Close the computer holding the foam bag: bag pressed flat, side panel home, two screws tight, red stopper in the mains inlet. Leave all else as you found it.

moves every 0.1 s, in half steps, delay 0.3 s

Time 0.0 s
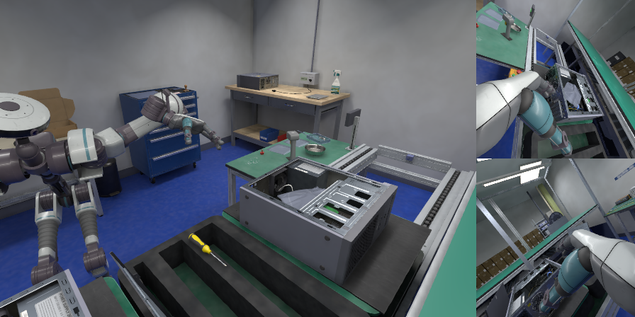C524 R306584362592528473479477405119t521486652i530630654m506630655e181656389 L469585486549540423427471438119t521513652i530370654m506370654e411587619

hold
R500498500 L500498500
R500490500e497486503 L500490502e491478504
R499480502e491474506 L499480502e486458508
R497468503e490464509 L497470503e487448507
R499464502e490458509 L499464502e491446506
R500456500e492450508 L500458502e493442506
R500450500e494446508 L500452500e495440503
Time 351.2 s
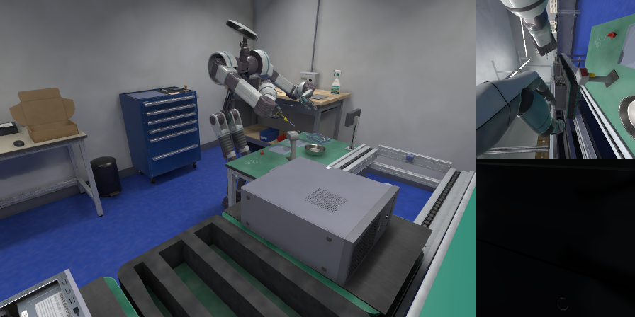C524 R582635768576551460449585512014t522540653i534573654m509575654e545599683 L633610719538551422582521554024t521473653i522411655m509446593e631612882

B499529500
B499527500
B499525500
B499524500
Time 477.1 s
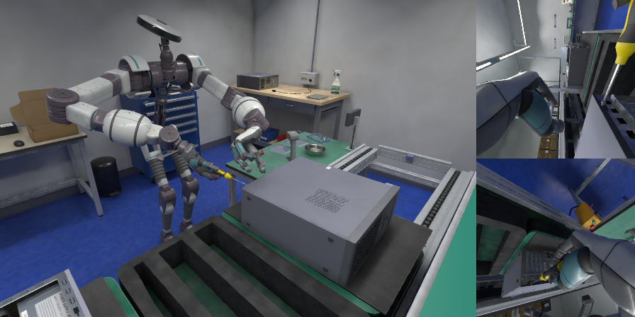C524 R478619490579497438535585540014t521540653i534573654m508575654e322560521 L516594449539547421576532557024t521473653i522411655m509446593e494573616

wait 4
R489500513
R480496526
R478486543
R485474553
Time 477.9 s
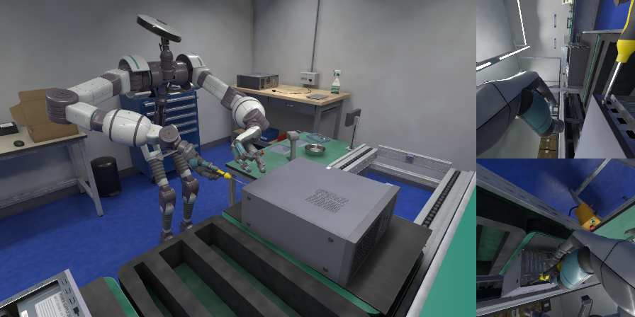C524 R478619490579497438535585540014t521540653i534573654m508575654e321560521 L516594449539547421576532557024t521473653i522411655m509446593e494573616

R491468562
R497466561e494488501
R498470550
R500476539
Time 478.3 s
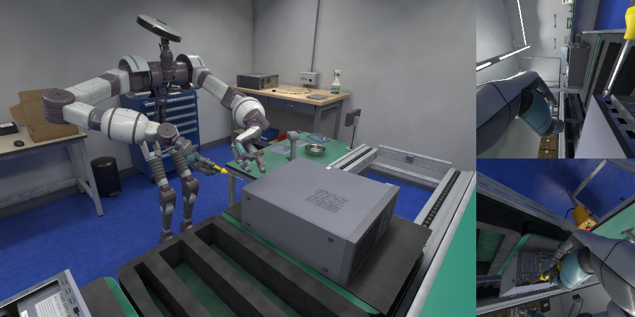C524 R474616500579497438535585540014t521540653i534573654m508575654e316560522 L516594449539547421576532556024t521473653i522411655m509446593e494573616

R497486530
R499488521
R501492510
R501498504
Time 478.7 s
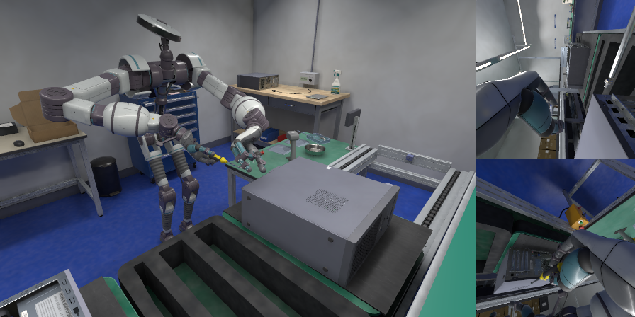C524 R473610510579497438535585540014t521540653i534573654m508575654e316558522 L516594449539547421576532557024t521473653i522411655m509446593e494573616

hold
hold
hold
hold
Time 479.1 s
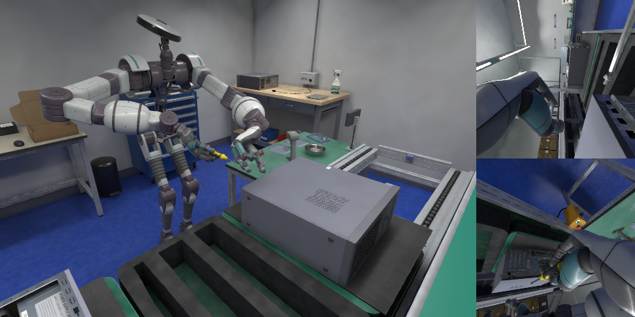C524 R473609512579497438535585540014t521540653i534573654m508575654e316558522 L516594449539547421576532557024t521473653i522411655m509446593e494573616

hold
R503498503490504511500
R506496507479506522500
R508494506466504536500
R505498503454502547500
R504496501446502555500
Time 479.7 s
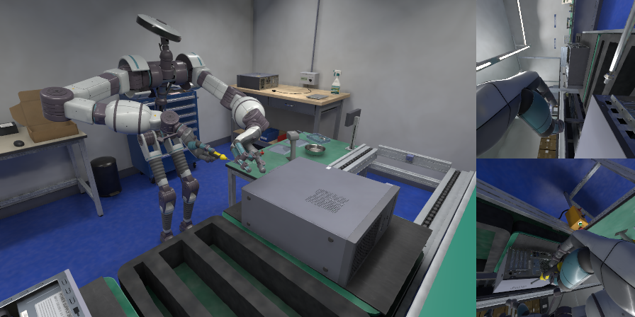C524 R473609512578498437529590533014t521540653i534573654m508575654e319557521 L516594449539547421576532557024t521473653i522411655m509446593e494573616

R503498503443502560500e605454483
R505496503440504563500
R505496503440504563500
R505498503441504561500
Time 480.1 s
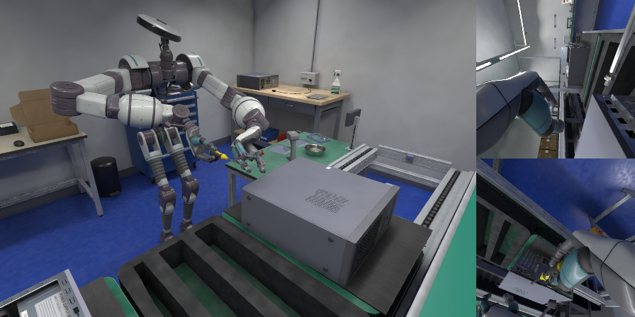C524 R474609513578504437493600497014t521540653i534573654m508575654e336549518 L516594449539547421576532557024t521473653i522411655m509446593e494573616

R503498503444504556500e615468505
R502498501452504547500
R502498501461504539500
R502500501470504528500t503520493m500492497
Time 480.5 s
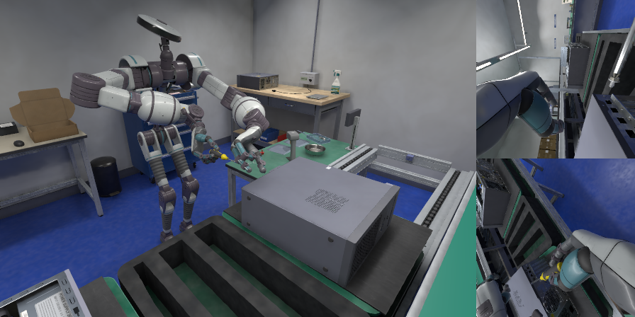C524 R474609513574510434453578459014t521540653i534573654m508575654e359542517 L516594449539547421576532557024t521473653i522411655m509446593e494573616

R502498500480502520500
R500498500490502511500
hold
hold
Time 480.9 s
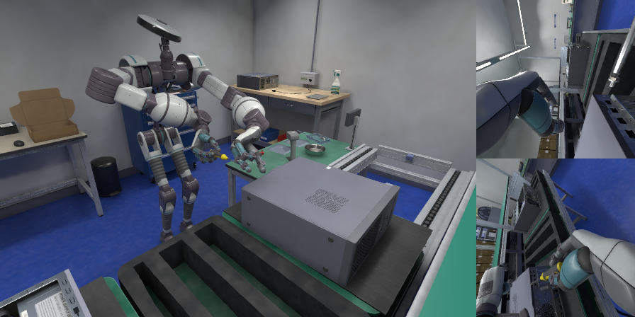C524 R475608513572511431438555444014t521540653i534573654m508575654e371539519 L516594449539547421576532557024t521473653i522411655m509446593e494573616

hold
hold
hold
hold
R502504491502502500500
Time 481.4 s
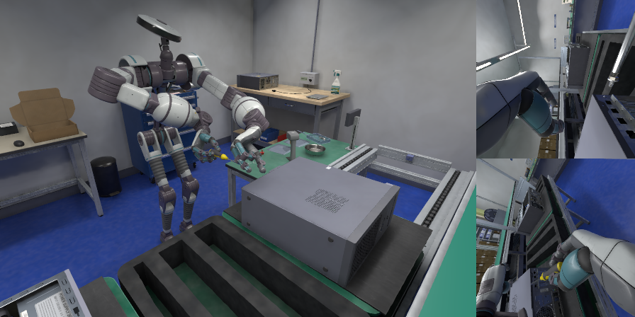C524 R474608513571511430436553444014t521540653i534573654m508575654e372538519 L516594449539547421576532557024t521473653i522411655m509446593e494573616

R505508480506506499500
R508512469510508498500
R509514463512510499500
R510514458512510499500
R510514458514510498500
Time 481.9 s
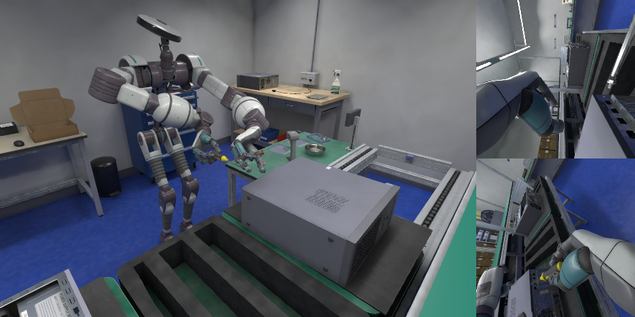C524 R475610509568513428435556448014t521540653i534573654m508575654e372540519 L516594449539547421576532557024t521473653i522411655m509446593e494573616

R512512460515508494500
R513508462517504487500
R512506466516500483500e472502495
R511502470516498483500
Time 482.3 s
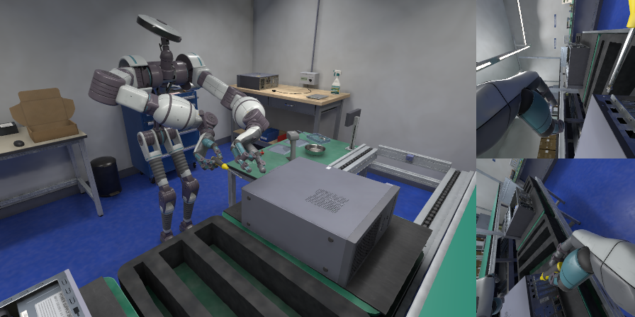C524 R478613500563519425433562459014t521540653i534573654m508575654e371541519 L516594449539547421576532557024t521473653i522411655m509446593e494573616

R507498480514498484500
R505496488513498486500
R503498495510500491500
R501498498507500494500
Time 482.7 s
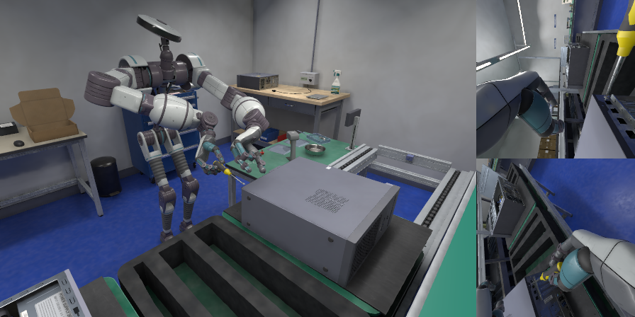C524 R480614494566520427441574467014t522540653i534573654m508575654e366542518 L516594449539547421576532557024t521473653i522411655m509446593e494573616

R502498500
hold
hold
R500500500
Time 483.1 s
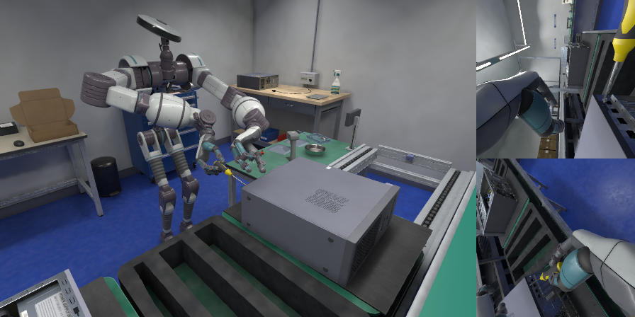C524 R481614493567521428445578471014t522540653i534573654m508575654e363543518 L516594449539547421576532557024t521473653i522411655m509446593e494573616

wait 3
R501500498
Rt501519494
R503500495
R503500495
hold
hold
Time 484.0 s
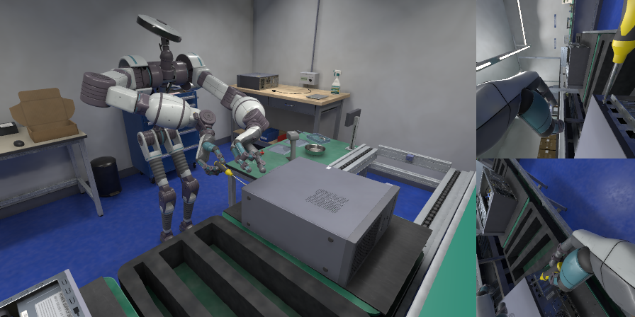C524 R481614493567521428445578471014t521540653i534573654m508575654e363543518 L516594449539547421576532557024t521473653i522411655m509446593e494573616

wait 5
R502500500
R504500499
R504500499
R501500498
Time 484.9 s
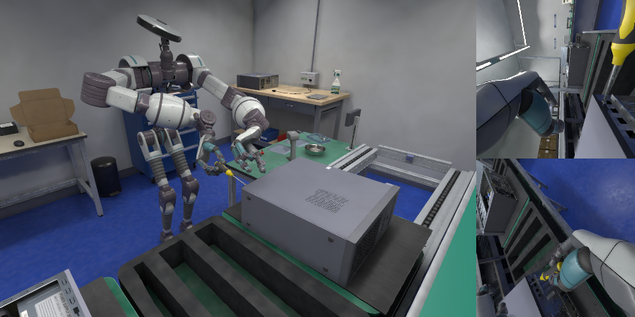C524 R481614492567521428445578471014t521540653i534573654m508575654e363543518 L516594449539547421576532557024t521473653i522411655m509446593e494573616

R501500498
R501500498
hold
R502500500
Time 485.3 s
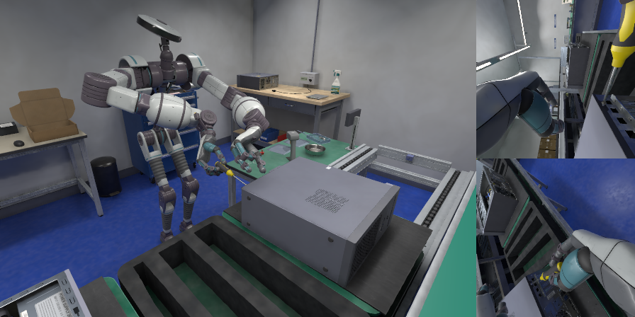C524 R482614492567521428445578471014t521540653i534573654m508575654e364543518 L516594449539547421576532557024t521473653i522411655m509446593e494573616

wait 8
R500500498
hold
hold
R502500500
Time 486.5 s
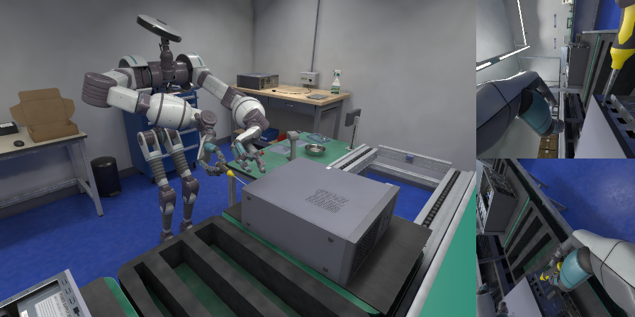C524 R482614492567521428445578471014t521540653i534573654m508575654e364543518 L516594449539547421576532557024t521473653i522411655m509446593e494573616

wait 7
R501498498
R503498497
hold
R503500497
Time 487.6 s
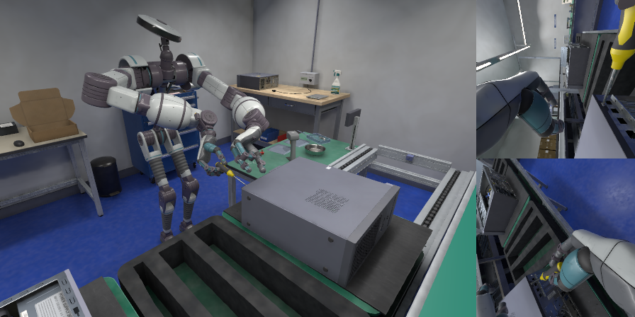C524 R482614492567521428445578471014t521540653i534573654m508575654e364543518 L516594449539547421576532557024t521473653i522411655m509446593e494573616

R503500495501500498500
R500500494512500489500
R498498492521500478500
R498496490526498473500
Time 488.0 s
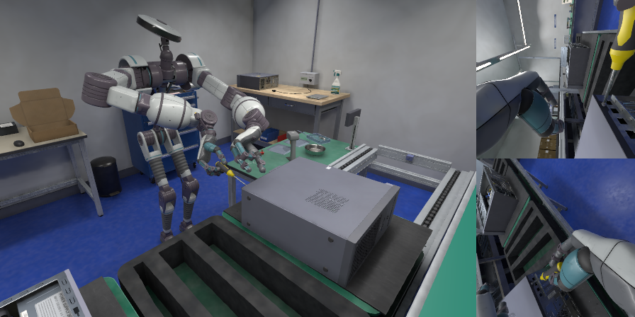C524 R482614492567521428445578471014t521540653i534573654m508575654e364543518 L516594449539547421576532557024t521473653i522411655m509446593e494573616

R495498489526498473500
R495498489526498473500
R498498490526498473500e446508499
R498498490528500472500e447508501
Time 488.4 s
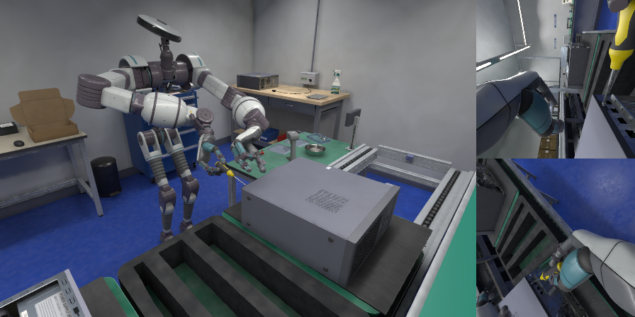C524 R482613491570521431457589484014t521540653i534573654m508575654e354545517 L516594449539547421576532556024t521473653i522411655m509446593e494573616

R498498490526498473500e449510503
R498498490516498481500
R500500494
hold
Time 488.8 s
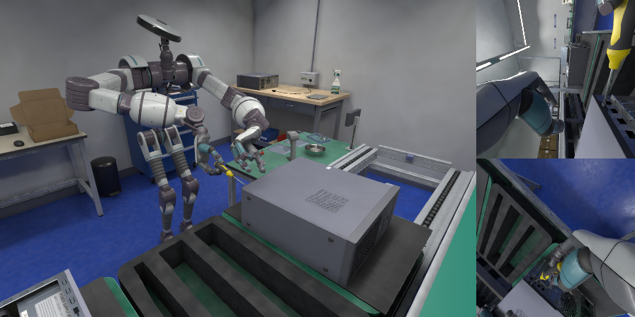C524 R481613490573520435476597502014t521540653i534573654m508575654e343547517 L516594449539547421576532557024t521473653i522411655m509446593e494573616

hold
hold
hold
hold
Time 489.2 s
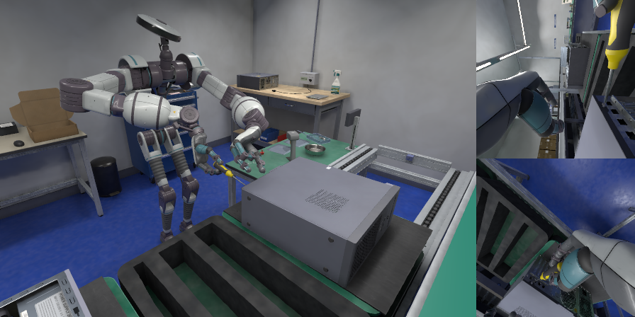C524 R481613489575519436481598506014t521540653i534573654m508575654e341548517 L516594449539547421576532557024t521473653i522411655m509446593e494573616

R503500497
R503498497501500498500
R503498495510500489500
R500500492519500479500
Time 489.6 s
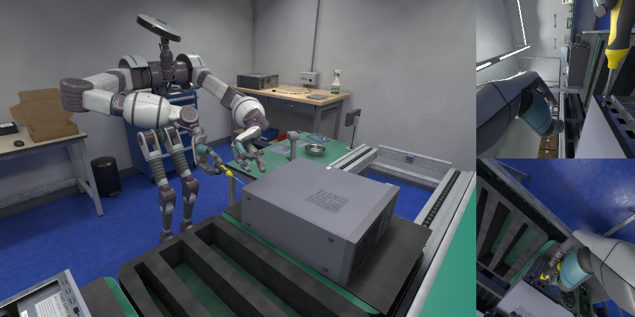C524 R480613489575519436481598506014t521540653i534573654m508575654e341548517 L516594449539547421576532557024t521473653i522411655m509446593e494573616

R495502489526500473500
R495500489526500473500
R498500492516498481500
hold
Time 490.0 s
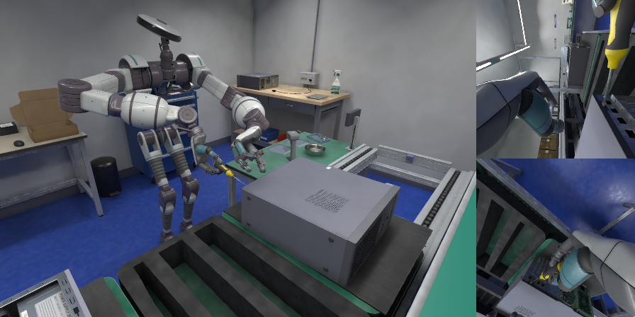C524 R480613489576517438490598516014t521540653i534573654m508575654e336550518 L516594449539547421576532557024t521473653i522411655m509446593e494573616

hold
hold
hold
hold
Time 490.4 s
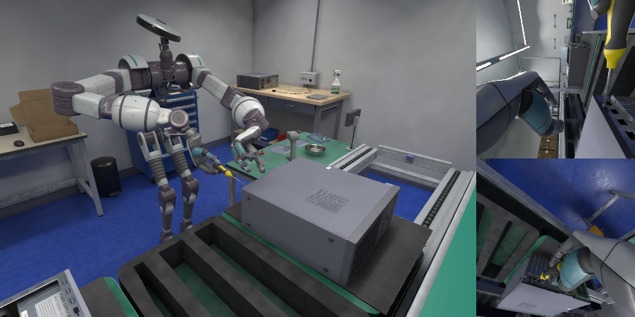C524 R480613488578516440500597525014t521540653i534573654m508575654e332551518 L516594449539547421576532557024t521473653i522411655m509446593e494573616

hold
hold
hold
R500502494510500489500
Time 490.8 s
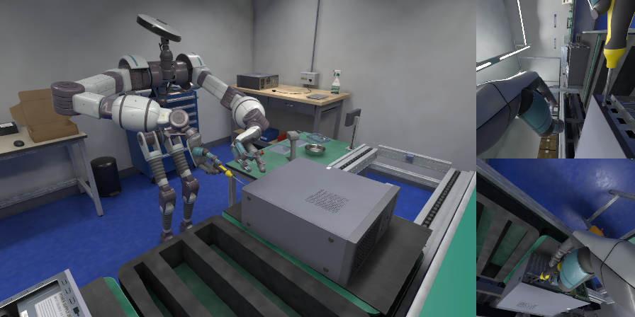C524 R480613488578516440500597525014t521540653i534573654m508575654e332551518 L516594449539547421576532557024t521473653i522411655m509446593e494573616

R498504492521500478500
R495506489525500471500
R495504489525500471500
R495506489525500471500
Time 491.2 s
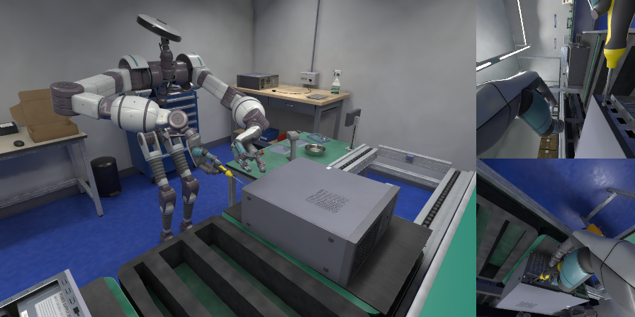C524 R479613488579515440507594532014t521540653i534573654m508575654e329552519 L516594449539547421576532557024t521473653i522411655m509446593e494573616

R498504492525498471500
R498506492525498471500
R498506492526498473500
R498506492523500476500
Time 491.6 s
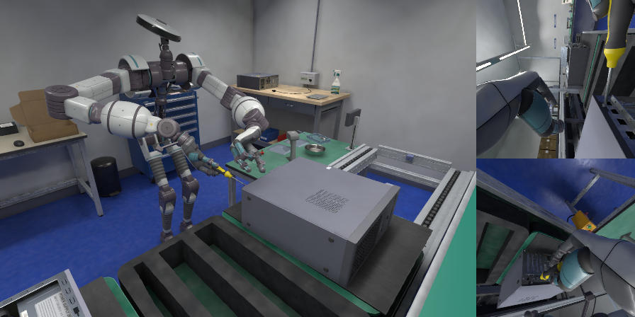C524 R478614487581509442526583549014t521540653i534573654m508575654e322556521 L516594449539547421576532557024t521473653i522411655m509446593e494573616

R500506492519500477500e487520505
R500506492517500479500
R500506492518500481500
R502504493516500481500
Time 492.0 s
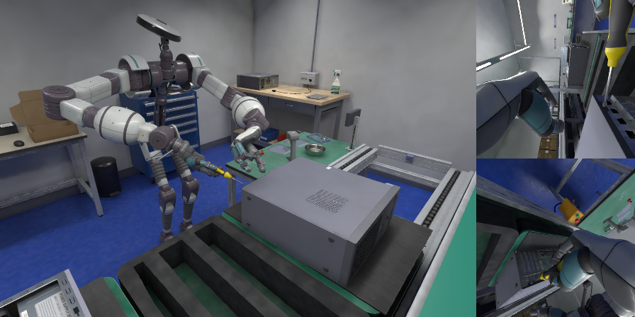C524 R478615486583505444539568563014t521540653i534573654m508575654e319557522 L516594449539547421576532557024t521473653i522411655m509446593e494573616

R502506493514500482500
R502502493509500487500
hold
hold
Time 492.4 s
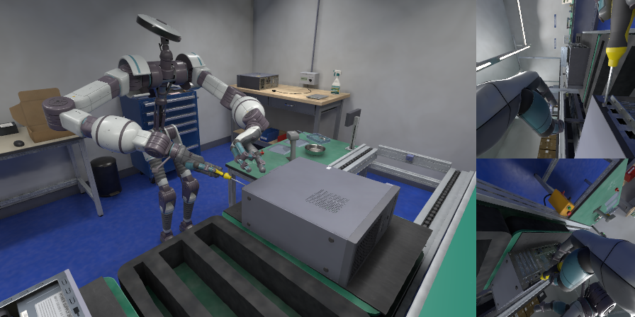C524 R477616485583502444546554570014t521540653i534573654m508575654e315572525 L516594449539547421576532557024t521473653i522411655m509446593e494573616

R505500497500502498500
hold
hold
hold
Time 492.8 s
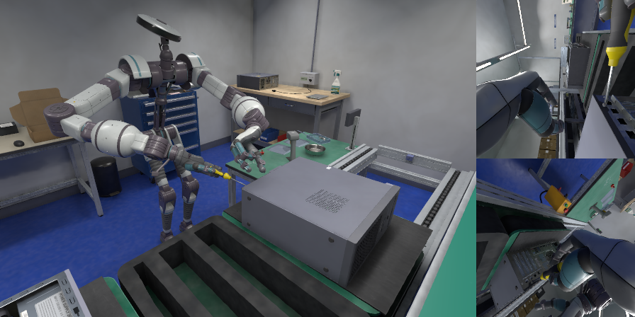C524 R477616485583500444547552571014t521540653i534573654m508575654e314575526 L516594449539547421576532557024t521473653i522411655m509446593e494573616

R503500497
R501500498
hold
R502500500e499512502
hold
R500500500
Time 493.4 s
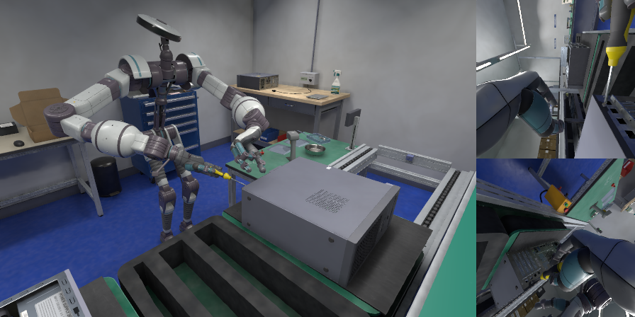C524 R477617485583500444548552571014t521540653i534573654m508575654e314575526 L516594449539547421576532557024t521473653i522411655m509446593e494573616

Re497510505
hold
hold
R500500500
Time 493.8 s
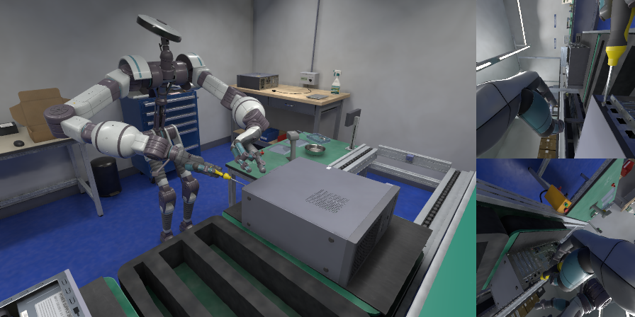C524 R477616485583500444548552571014t521540653i534573654m508575654e313578527 L516594449539547421576532557024t521473653i522411655m509446593e494573616

hold
hold
hold
hold
hold
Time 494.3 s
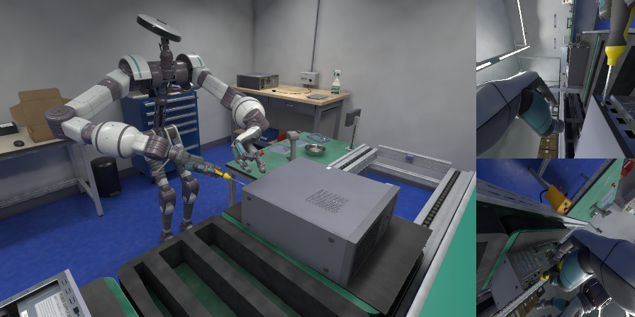C524 R477616485583500444548552571014t521540653i534573654m508575654e313578527 L516594449539547421576532557024t521473653i522411655m509446593e494573616

hold
Re499512504
R500498498
R498500499
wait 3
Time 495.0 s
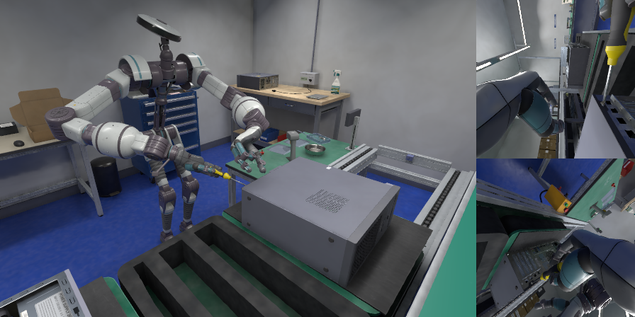C524 R477616485583500444548552571014t521540653i534573654m508575654e313580528 L516594449539547421576532557024t521473653i522411655m509446593e494573616

Rt503520494
hold
hold
hold
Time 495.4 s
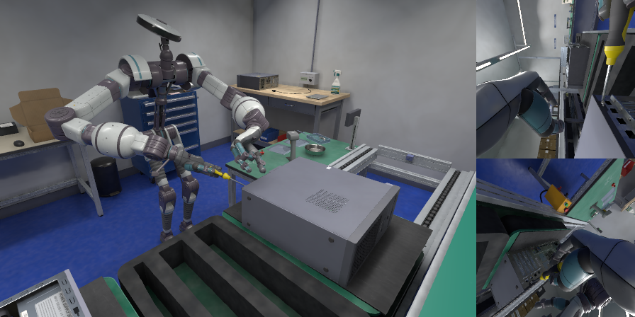C524 R476616485583500444548552571014t521540653i534573654m508575654e313580528 L516594449539547421576532557024t521473653i522411655m509446593e494573616

hold
hold
hold
hold
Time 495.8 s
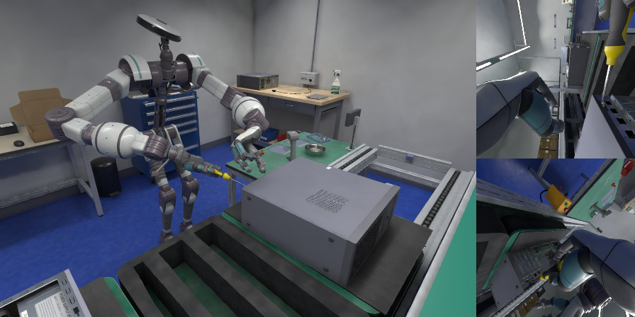C524 R476616485583500444548552571014t522540653i534573654m508575654e313580528 L516594449539547421576532557024t521473653i522411655m509446593e494573616

hold
R502500500
hold
R502500501
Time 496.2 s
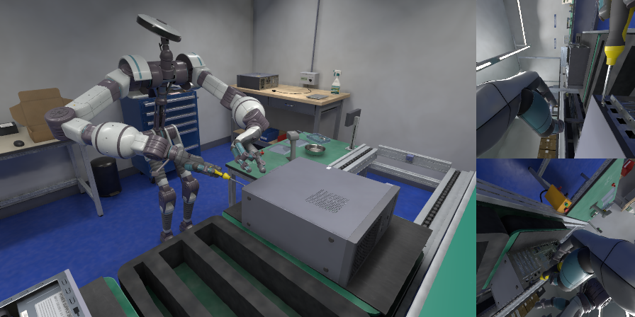C524 R476616485583500444548552571014t522540653i534573654m508575654e313580528 L516594449539547421576532557024t521473653i522411655m509446593e494573616

hold
hold
hold
hold
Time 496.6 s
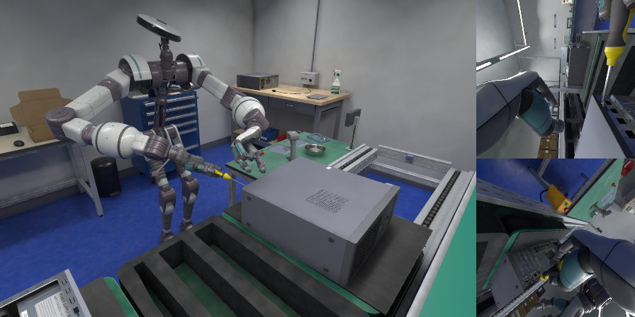C524 R477616485583500444548552571014t522540653i534573654m508575654e313580528 L516594449539547421576532557024t521473653i522411655m509446593e494573616

hold
hold
hold
hold
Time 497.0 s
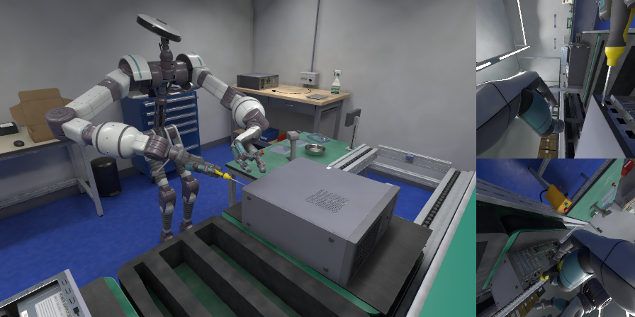C524 R477616485583500444548552571014t522540653i534573654m508575654e313580528 L516594449539547421576532557024t521473653i522411655m509446593e494573616

hold
hold
R502500501
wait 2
Rt501520494
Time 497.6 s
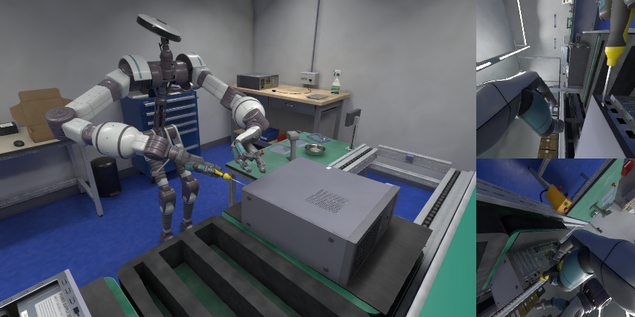C524 R477616485583500444548552571014t522540653i534573654m508575654e314580528 L516594449539547421576532557024t521473653i522411655m509446593e494573616

hold
hold
hold
hold
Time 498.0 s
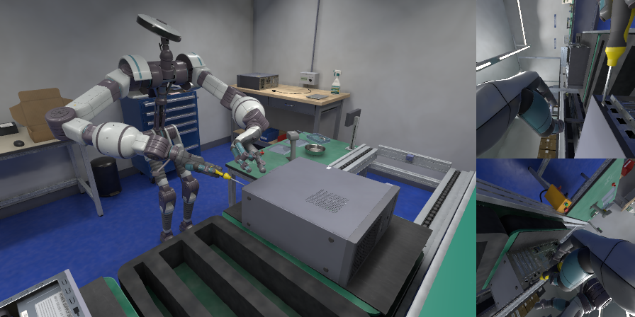C524 R477617486583500444548552571014t521540653i534573654m508575654e314580528 L516594449539547421576532557024t521473653i522411655m509446593e494573616

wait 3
R502500501
hold
R502500501
R502498501
hold
R502500501
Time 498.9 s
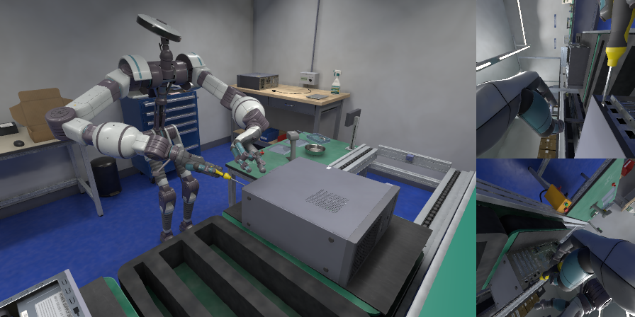C524 R477617486583500444548552571014t521540653i534573654m508575654e314580527 L516594449539547421576532557024t521473653i522411655m509446593e494573616

hold
hold
hold
hold
hold
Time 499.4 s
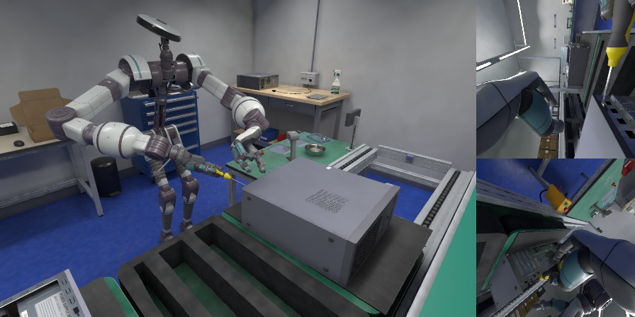C524 R478617486583500444548552571014t521540653i534573654m508575654e314580527 L516594449539547421576532557024t521473653i522411655m509446593e494573616

hold
hold
hold
hold
R500500500
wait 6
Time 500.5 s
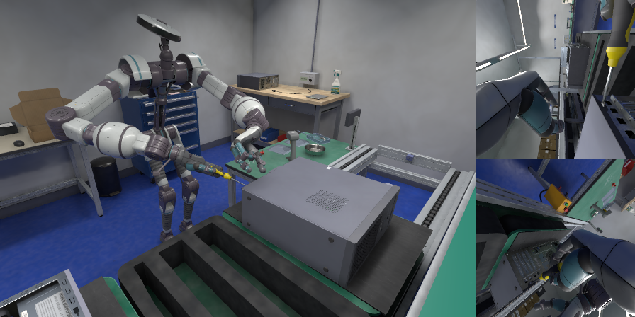C524 R477617486583500444548552571014t521540653i534573654m508575654e314580527 L516594449539547421576532557024t521473653i522411655m509446593e494573616

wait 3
R500498502
hold
R500500502
hold
hold
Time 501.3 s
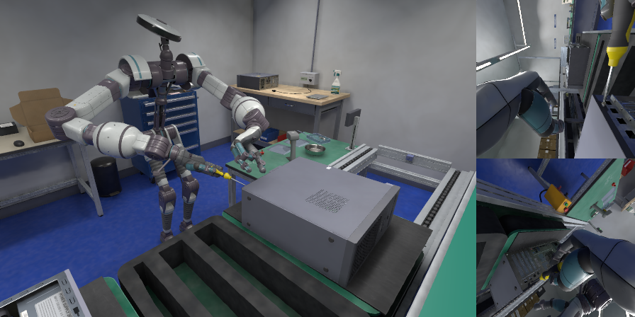C524 R478616486583500444548552571014t521540653i534573654m508575654e314579527 L516594449539547421576532557024t521473653i522411655m509446593e494573616

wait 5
R500500502
R503502503500502498500
R506502507499504496500
R506504509497506497500
R508506506496508499500e511462485
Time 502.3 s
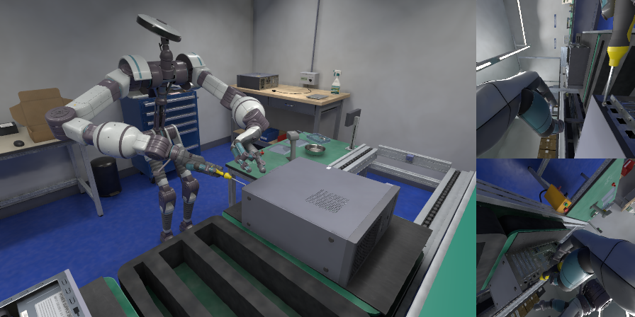C524 R478617487582500443549552570014t521540653i534573654m508575654e314579527 L516594449539547421576532557024t521473653i522411655m509446593e494573616

R508506508498506499500e512460484
R510504516499502496500e508504498
R507504513499504496500e498552515
R504508509498508499500e496576524
